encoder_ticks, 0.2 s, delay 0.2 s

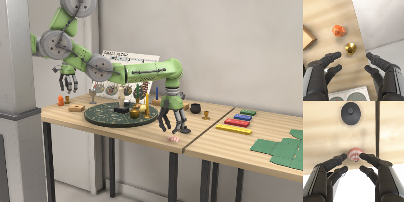R joints 39 -29 75 46 144 111 -158, 375 -427 53, 1 -1 -100, -12 -99 0, 29, tips 18 -23 146, 18 23 146, -18 23 147, -18 -23 147. L joints 16 23 36 32 36 -111 -90, 597 349 75, 0 0 -100, 34 94 0, 60, tips 18 38 146, 18 -38 147, -18 -38 146, -18 38 146. Torso joints 781. Base. Camera -901 -1049 563, 84 47 -27, 50 -87 1
2488,1716,2904,2571,3691,3312,249,29,18,-23,146,18,23,146,-18,23,147,-18,-23,147,2231,2311,2462,2412,2460,783,1028,60,18,38,146,18,-38,147,-18,-38,146,-18,38,146,781,0,0,2048

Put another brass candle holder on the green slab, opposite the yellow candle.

2487,1715,2904,2571,3691,3312,250,29,18,-23,146,18,23,146,-18,23,147,-18,-22,146,2224,2331,2396,2401,2422,862,996,45,18,29,146,18,-28,147,-18,-28,146,-18,28,146,781,0,0,2048
